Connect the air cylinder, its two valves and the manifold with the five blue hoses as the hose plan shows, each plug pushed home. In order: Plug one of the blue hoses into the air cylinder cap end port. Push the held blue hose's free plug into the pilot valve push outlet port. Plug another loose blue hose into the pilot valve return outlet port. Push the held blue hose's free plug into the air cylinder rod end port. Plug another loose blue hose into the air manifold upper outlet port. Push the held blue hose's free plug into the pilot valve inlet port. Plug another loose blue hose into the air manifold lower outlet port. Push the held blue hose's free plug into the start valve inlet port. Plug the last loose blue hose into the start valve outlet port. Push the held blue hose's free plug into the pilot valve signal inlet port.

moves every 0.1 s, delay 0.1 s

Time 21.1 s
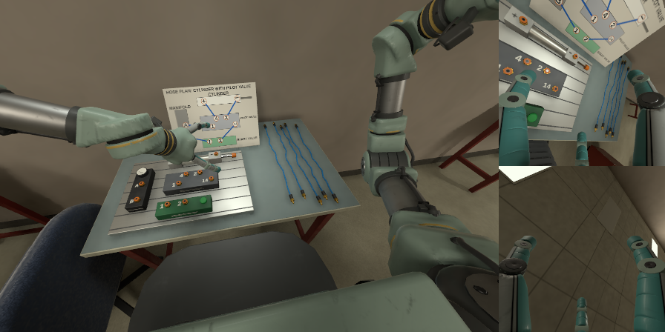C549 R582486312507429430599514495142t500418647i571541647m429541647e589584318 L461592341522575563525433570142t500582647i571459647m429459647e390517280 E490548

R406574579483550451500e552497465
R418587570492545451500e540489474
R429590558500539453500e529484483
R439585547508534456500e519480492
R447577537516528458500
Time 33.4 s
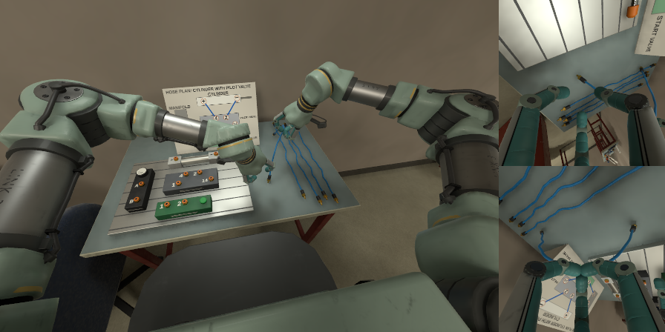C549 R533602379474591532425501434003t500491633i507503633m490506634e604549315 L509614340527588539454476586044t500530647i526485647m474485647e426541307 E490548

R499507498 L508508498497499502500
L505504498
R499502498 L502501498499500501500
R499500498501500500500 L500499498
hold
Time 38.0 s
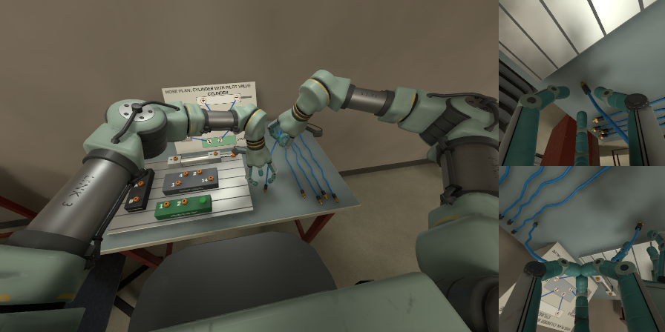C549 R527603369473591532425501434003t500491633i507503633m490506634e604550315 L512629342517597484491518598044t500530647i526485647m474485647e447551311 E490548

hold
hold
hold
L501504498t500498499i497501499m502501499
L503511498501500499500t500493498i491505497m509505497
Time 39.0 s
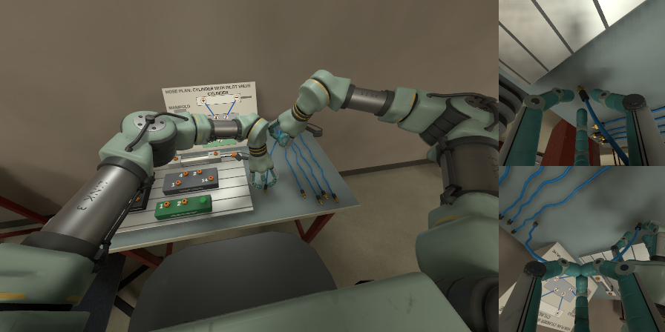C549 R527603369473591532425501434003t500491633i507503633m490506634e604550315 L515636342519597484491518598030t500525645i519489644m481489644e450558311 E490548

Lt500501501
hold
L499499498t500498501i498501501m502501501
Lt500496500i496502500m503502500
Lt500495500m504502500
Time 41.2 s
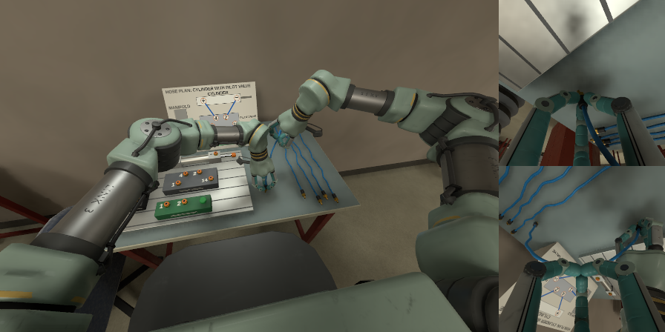C549 R527603369473591532425501434003t500491633i507503633m490506634e604550315 L516641342520597484491518598008t500512646i511494646m490494646e451561310 E490548

Rt500460518i537522518m465520517
Rt500445515i551530516m452528514
Rt500451505i551530504m457525504
Rt500467497i533519496m473516497
Rt500481496i517510495m483510496
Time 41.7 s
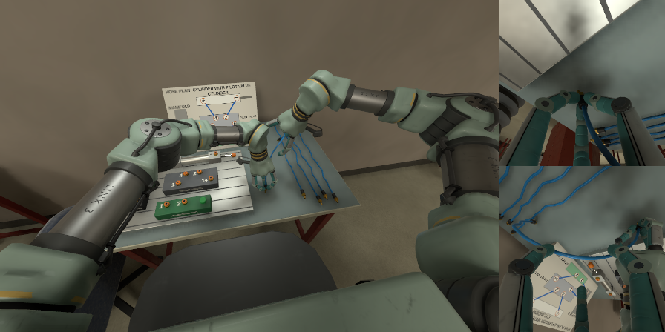C549 R527603369473591532425501434109t500437651i554531651m446531651e604550315 L516641342520597484491518598008t500512646i511494646m490494646e451561310 E490548

hold
hold
R502495499t500502500i498499500m501499500 L499489499
R506492500500499500500t500515500i491495500m509495500 L499478499
R512490504501495499500t500512500i490494500m509495500 L498464498501501500500
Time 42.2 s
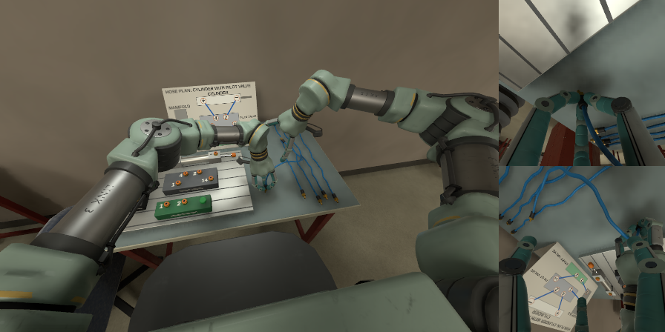C549 R527603369473591532425501434142t500419647i570540647m430540647e604550315 L516640341520597484491518598008t500512646i511494646m490494646e451560310 E490548

R517491508502490498500t500509499i491495499m508495499 L498455497502503500500
R521495512504484498500t500505499i491495499m508495499e508497494 L496449496504507500500
R521500514505480498500t500505500i490494500m509495500 L493447496505510500500
R522503516506478497500t500505500i489494500m510495500 L492447495506513500500m512509493
R521504516506478497500t500506500i489494500m510494500 L491447495507515501500
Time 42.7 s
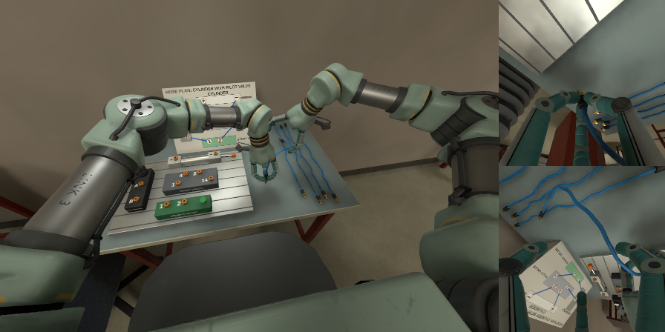C549 R534601373470590530437505423111t500435647i554531646m445531647e608549312 L515622341519597487498514599008t500512646i511494646m490494646e447547310 E490548

R521504516506478497500t500507500i489494500m510494500 L491448495508516501500
R522504516505478497500t500508500i489494500m510494500 L491448494508516501500
R522503517505477497500t500508500i490494500m510494500 L491448494508515500500
R521503517506477497500t500508500i490494500m510494500 L490448494508515500500
R521503516506477497500t500508500i490494500m511494500 L490447495508515500500
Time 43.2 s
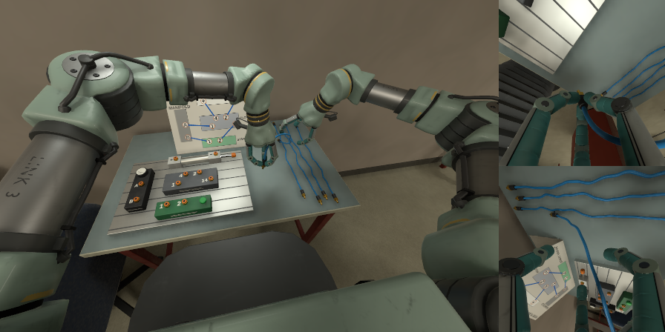C549 R544603380464589526466513407080t500446647i538522646m460523647e610550310 L511601340515599494520503598008t500512646i511494646m489494646e442530307 E490548

R521503516506477497500t500511500i491495500m511494500 L491449495507515501500
R521503516506478497500t500512500i496497500m505497500 L493454495505512501500
R521504516506478497500t500512500i497498500m504498500 L495460496504509500500i486508492m513507492
R520504516506478497500t500505500i499499500 L496468498
R518505515506477497500t500503499i494496498m507496498 L497473498
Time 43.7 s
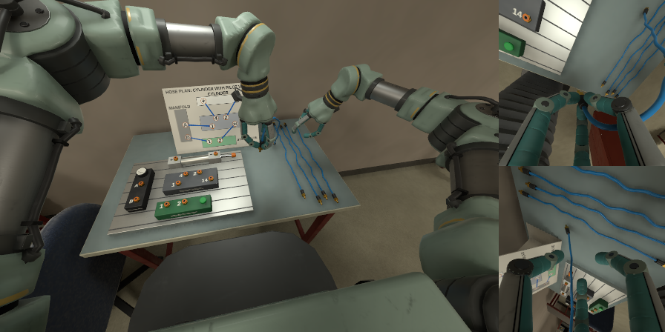C549 R553605388459589521499522402051t500463647i527516647m472516647e608552312 L508580339514599501539494592008t500512646i510494646m489494646e439516302 E490548

R509507512506477497500t500504500i499500500m501499500 L498476498501501500500
R500511507506477497500t500503499i498499499m502498499 L499477498
R491514503506477496500t500506498i495497498m505497498 L500477498
R486516500506478496500t500501500i501500500m500501500 L499479498
R483517499505478497500t500503500i498499500m503499499 L499486498
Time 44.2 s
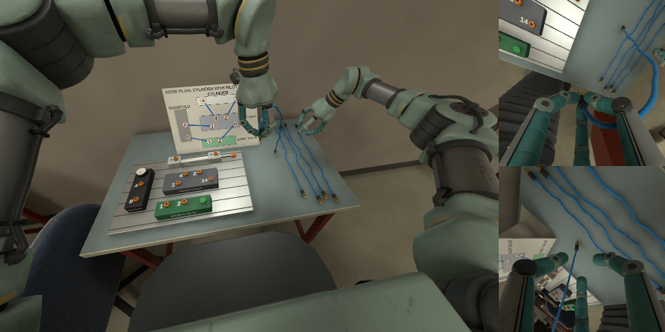C549 R556610393457589514532529410040t500469646i523513645m477513646e602554316 L508570338514599502541493591008t500512646i510494646m490494646e440511299 E490548

R482517499505478497500t500500501i504503502m496503501 L499494499
R484515499505481497500m496502501 L499502499
R488511499504485498500 L499506499
R492506498503491499500
Ri501500500
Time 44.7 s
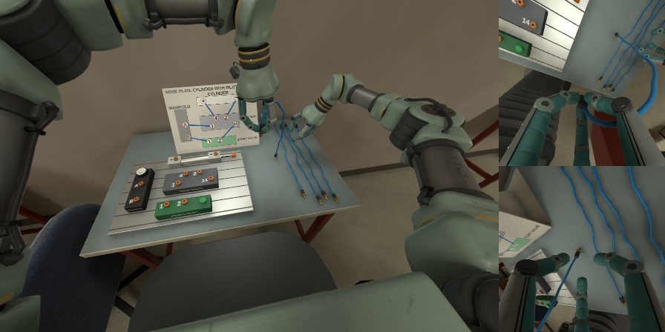C549 R550617393458590507558533426043t500470646i525515647m475515646e595557320 L508568338514599502541493591008t500512646i510494646m490494646e440509298 E490548

hold
hold
hold
hold
hold
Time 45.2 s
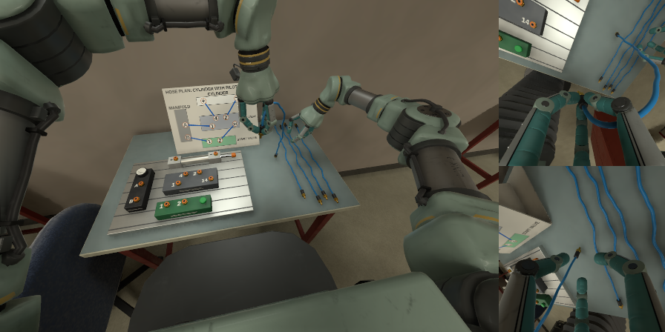C549 R549618393458590507561534429044t500470646i526515647m474515646e594558321 L508568338514599502541493591008t500512646i510494646m490494646e440510299 E490548

hold
R499499497
hold
hold
hold
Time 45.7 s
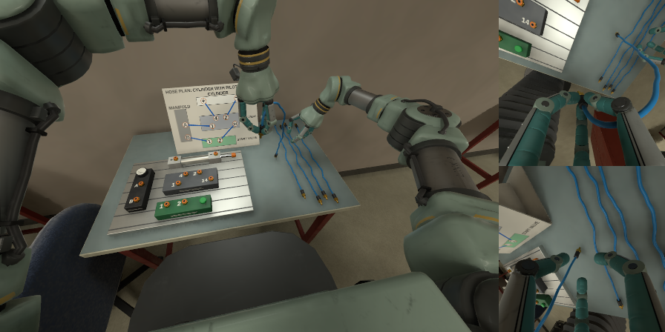C549 R549618393458590507561534429044t500470646i526515647m474515646e594558321 L508568338514599502541493591008t500512646i510494646m490494646e440510299 E490548

hold
hold
hold
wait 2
R490510491505499496500
R479523484509498493500
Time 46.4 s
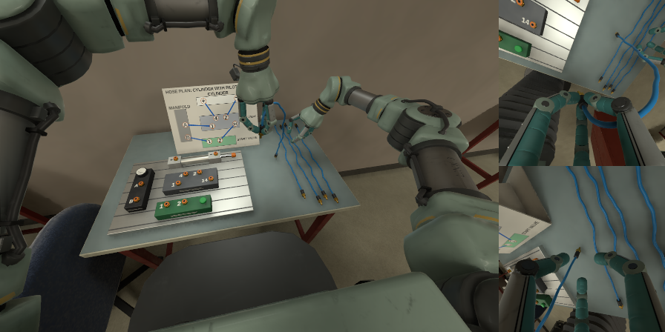C549 R549618393458590507561534429044t500470646i526515647m474515646e594558321 L508568338514599502541493591008t500512646i510494646m490494646e440510299 E490548

R471533478513497491500
R469531478514497491500
R478521483510498494500
R487509490
R496502496
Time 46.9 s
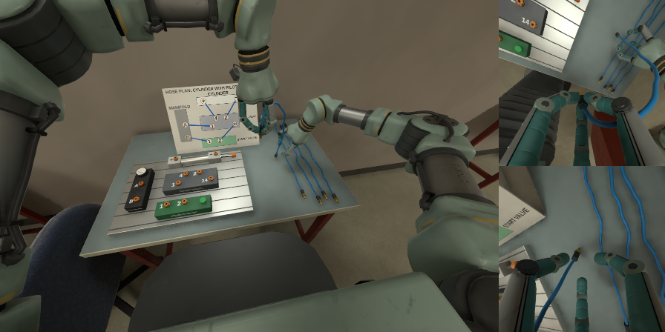C549 R539630386468592521568538437044t500470646i526515647m474515646e599562318 L508568338514599502541493591008t500512646i510494646m490494646e440510299 E490548

hold
hold
hold
R499498498501500500500
hold
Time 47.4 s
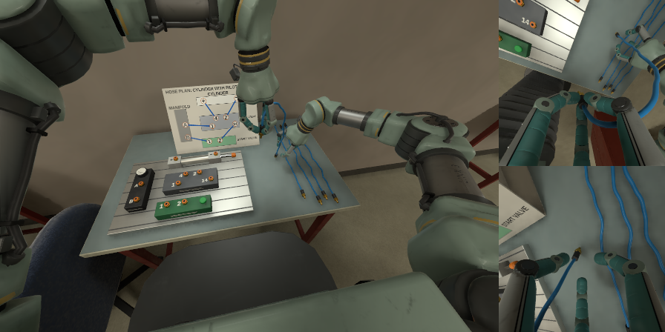C549 R539631386468592521568538437044t500470646i526515647m474515646e600562317 L508569338514599502541493591008t500512646i510494646m490494646e440510299 E490548

hold
R496503500i499499500m501499500
R492509501500499501500t500505499i493496498m506496498
R487517502t500503500i497499500m502499500
R484521503501499501500t500503499i495498499m504498499
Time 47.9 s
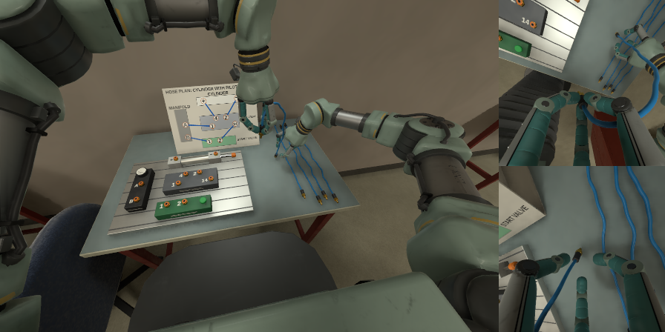C549 R537633386467592522568539437038t500472646i523513646m477513646e599563318 L508568339514599502541493591008t500512646i510494646m490494646e440510299 E490548

R484521502501499501500t500509497i489494496m511494496
R487517502501500501500t500501500i498499500m501499500
R491510500t500505499i493496498m507496498
Rt500496503i506503503m495503503
Rt500497502i506503502
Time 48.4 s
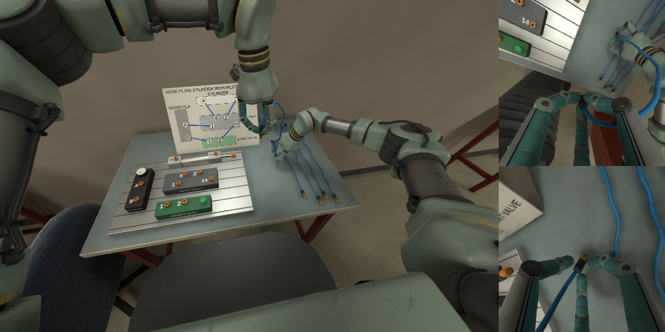C549 R532641387466591522567540438023t500478645i516509644m483510644e594568320 L508568338514599502541493591008t500512646i510494646m490494646e440510299 E490548

Rt500500501i500500502m499500502
Rt500505500m503498501
hold
Rt500505500i495497500m504498500
Rt500505500i496497500m505497500
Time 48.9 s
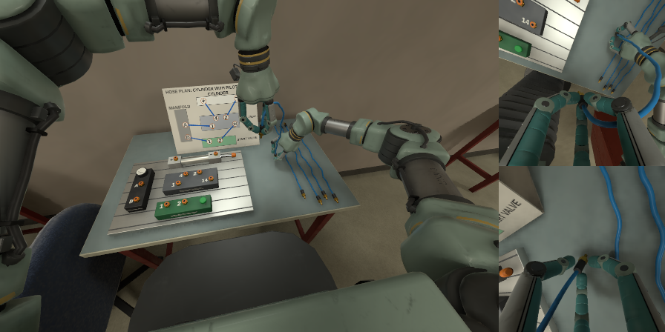C549 R532641387466591522567540438023t500480646i516510647m483510647e594569320 L508568338514599502541493591008t500512646i510494646m490494646e440510299 E490548

Rt500505500i495497500m505497500
R500498499t500505500i495497500m505497500
Rt500505500i495497500m505497500
Rt500501500i498499499m502499499
Rt500506496i491495494m509495494
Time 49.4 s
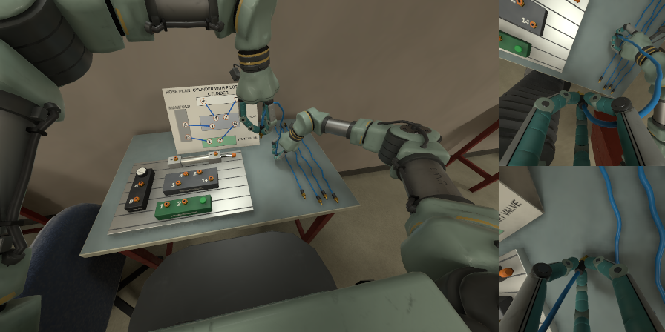C549 R532641387466591522567540438012t500486647i511507648m488507648e594569320 L508568338514599502541493591008t500512646i510494646m490494646e440510299 E490548

Rt500512493i484491489m516491489
Rt500516491i480489487m520488487
Ri482489488
hold
Rm518489488
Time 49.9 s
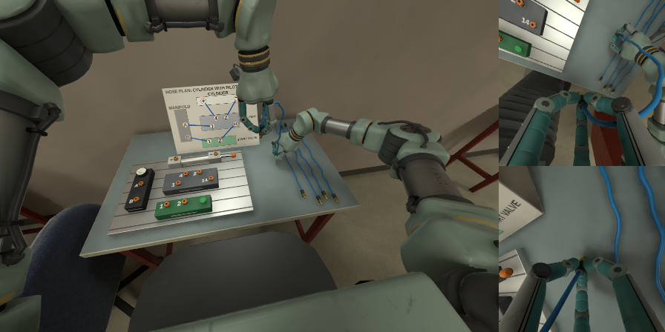C549 R532641387466591522567540438008t500487646i510505646m490506646e594569320 L508569338514599502541493591008t500512646i510494646m490494646e440510299 E490548

Ri482490488
R498496498 L496500499500499500500
R496488497499502501500 L487505502500497500500
R494478495498503502500 L475510506501494500500
R491466494496506503500 L460517511501491500500
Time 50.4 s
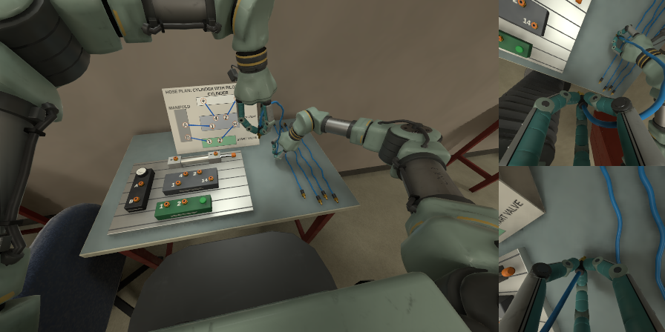C549 R531639387465591522567540437007t500487646i509505645m490506646e594568320 L506570339514599502539493592008t500512646i510494646m490494646e439510299 E490548

R489458492495507504500 L450521514501489499500
R487454491495508504500 L445524515501488499500
R485454489495508504500 L444524516502487500500
R481457486494508504500 L445524516502487500500
R476461483494508504500e494479504 L444524516502487500500
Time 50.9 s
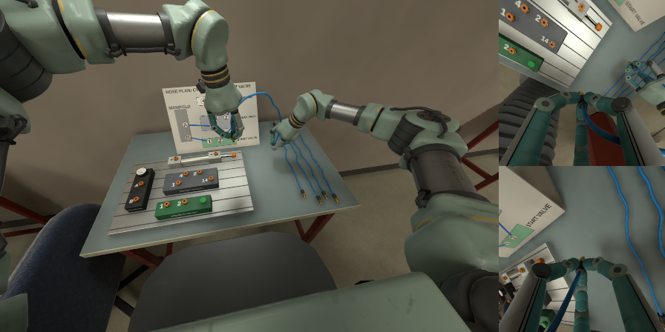C549 R527622384463591520557539428007t500487646i509505645m490506646e596560320 L485579346514599506523491597008t500512646i510494646m490494646e423515298 E490548

R471467480494508504500 L444524516502487500500
R466473478495508504500 L443525516501487500500
R463480475495507504500 L444525516501487500500
R461484474495506504500 L444525516501487500500
R461486473495506504500 L445524517502487500500
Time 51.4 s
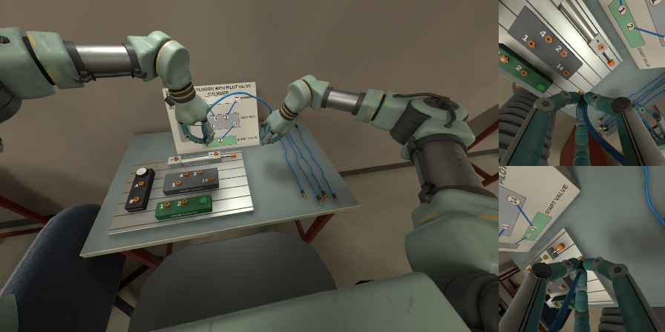C549 R514610375459590517546536419007t500487646i509505645m490506646e594553321 L461591353513599510504489599008t500512646i510494646m490494646e408523295 E490548

R461487474495506503500 L444524517502487500500
R461487474496507503500 L445524516502487500500
R460487473496506504500 L444524516502487500500
R460487473496506504500 L444525516502487500500
R461487473495506504500 L447525517502487500500
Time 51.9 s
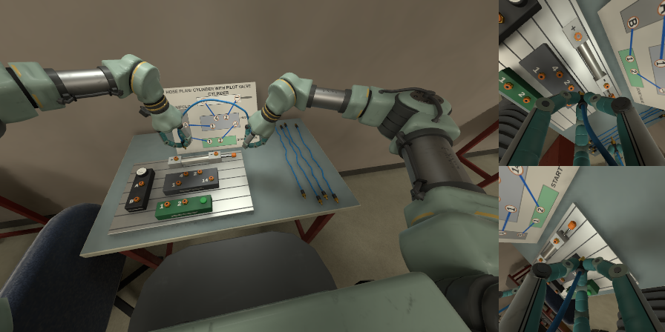C549 R497605364456589515536532413007t500487646i509505645m490506646e587552324 L438601361510598515484487598008t500512646i510494646m490494646e397531292 E490548

R461487474495507503500i483490489m517488488 L455526517502489500500
R462487474496507503500 L467527517501492500500
R462487474496506504500 L480526516
R464488475496506504500 L490524515
R469489478496505503500 L496520512
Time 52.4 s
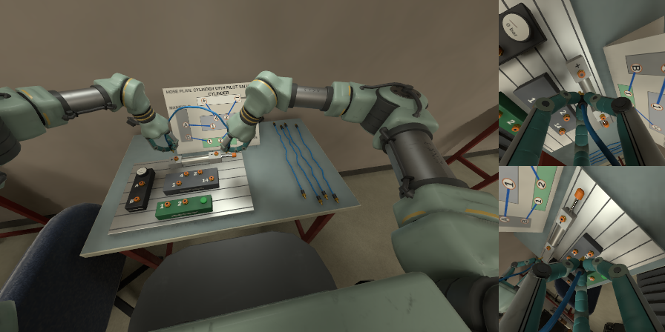C549 R480600353453587513526528408007t500487646i509505645m489505646e578550327 L422613369509598517472486595008t500512646i510494646m490494646e394540292 E490548

R476492483497504502500 L499515509
R486494489 L500508504
L501503501
hold
hold
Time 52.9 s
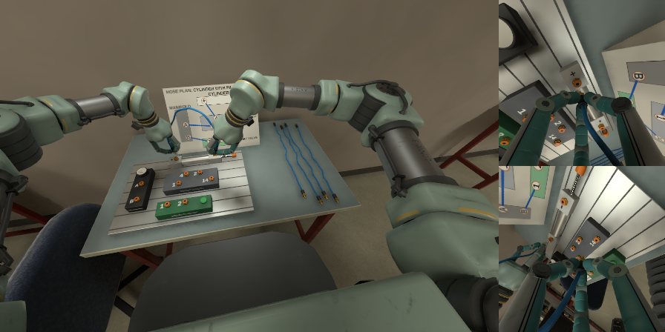C549 R472598348452587512521525406007t500487646i509505645m489505646e570549329 L421619372509598517472486595008t500512646i510494646m490494646e397545295 E490548

Ri484490490
hold
hold
R501499499
R502499500 L502498498
hold
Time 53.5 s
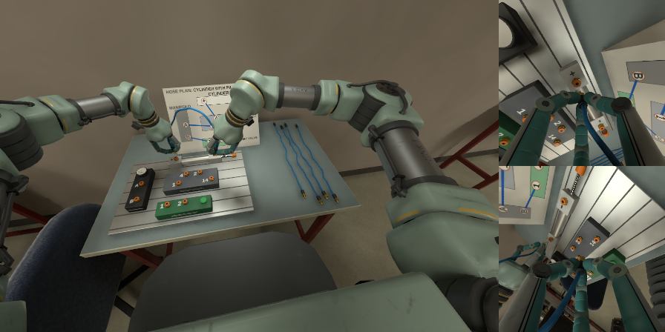C549 R472598348452587512521525406007t500487646i509505646m489505646e570549329 L421619372509598518472486595008t500512646i510494646m490494646e397545295 E490548

hold
R501499499
Rt500516491i485489490
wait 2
L500500499
L499501499499500501500
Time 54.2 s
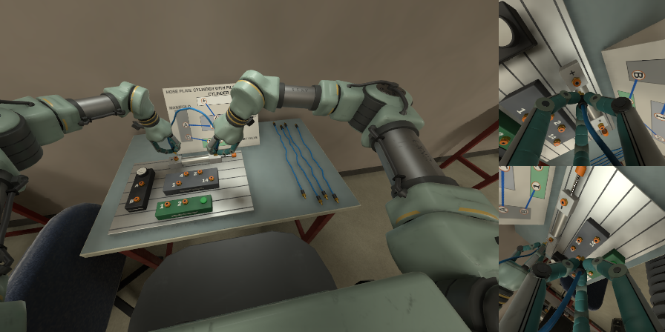C549 R473598348452587512521525406007t500487646i509505646m490505646e571550329 L421619372509598518472485595008t500512646i510494646m490494646e397545295 E490548

L498503499
L497504500498500502500
L497504500i486507492m512509492
L497504500498500502500
L497504499498500501500
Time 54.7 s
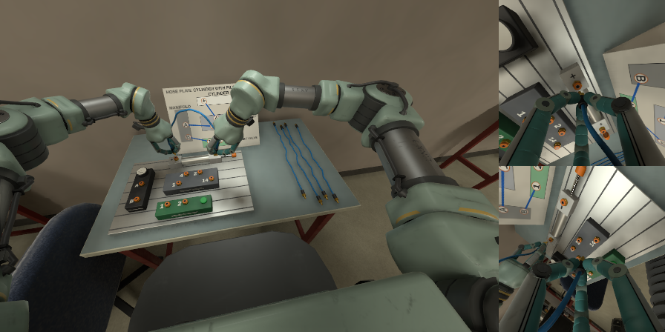C549 R473598348452587512521525406007t500487646i509505646m490505646e571550329 L420620373507598516472487595008t500512646i510494646m490494646e398546296 E490548

L497504499498500501500
L499504499
L501505498
L503505498
L503505498
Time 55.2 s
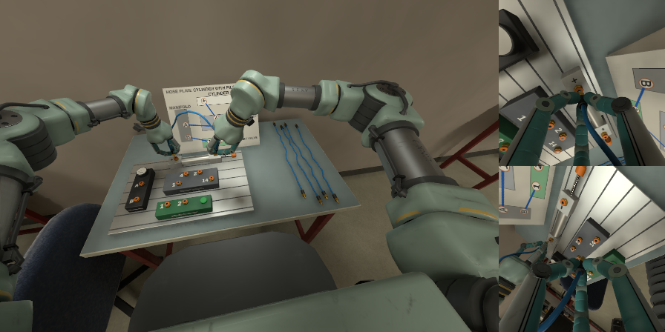C549 R473598348452587512521525406007t500487646i509505646m490505646e570550329 L419623373506599513472489595008t500512646i510494646m490494646e400548297 E490548

L503504499
L502505499
L501505498
L501506498m513509492
R501499499 L501507498t500487493i484508490m515510490
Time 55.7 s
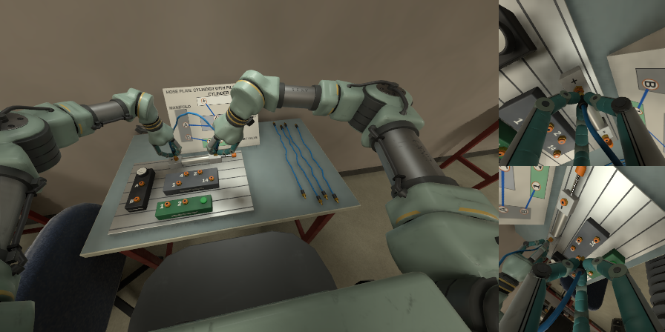C549 R473598348452587512521525406007t500487646i509505646m490505646e570550329 L419625373506599514473488595008t500512646i510494646m490494646e400549298 E490548

L501508498t500486493i482509489m517511489
L501509498t500485492i481510488m518511488
L501511498
L500512498
L500514498
